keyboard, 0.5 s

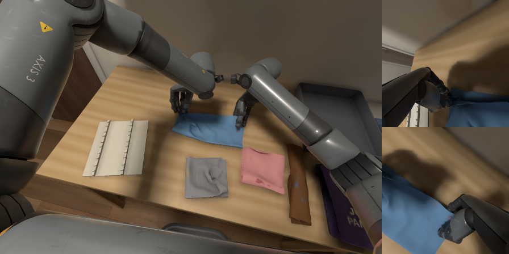R 182 552 404, -21 75 -63, 11 66 74, 16, tips 17 31 124, 25 64 125, 6 63 125, -14 63 121. L -36 535 463, -13 92 -38, 56 -25 -79, 0, tips 17 -38 124, 24 -51 125, 6 -48 125, -13 -48 121. Base. Head 8 55. Camera 581, 0 82 57, 100 0 0

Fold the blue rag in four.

R> d6 r2 w13
